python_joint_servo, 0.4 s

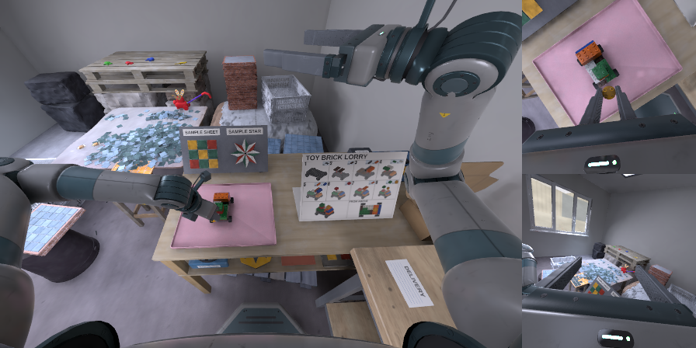R joints 65 30 -19 138 -120 77 28, 552 -60 630, 64 76 -7, 77 -64 9, 128. L joints 77 50 -102 138 -129 75 70, 464 184 121, 28 -12 -95, -40 -92 0, 30. Torso joints 807. Head 0 47. Camera 135 1 712, 68 0 -73, 0 -100 0
right.servo_j([1.132, 0.516, -0.333, 2.410, -2.092, 1.339, 0.483])
right.gripper.move(0.128)
left.servo_j([1.348, 0.868, -1.782, 2.405, -2.247, 1.317, 1.229])
left.gripper.move(0.030)
torso.move(0.807)
head.move(0.001, 0.822)

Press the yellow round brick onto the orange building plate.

right.servo_j([1.131, 0.517, -0.333, 2.410, -2.092, 1.339, 0.483])
left.servo_j([1.430, 0.754, -1.682, 2.167, -2.071, 1.409, 1.410])
left.gripper.move(0.020)
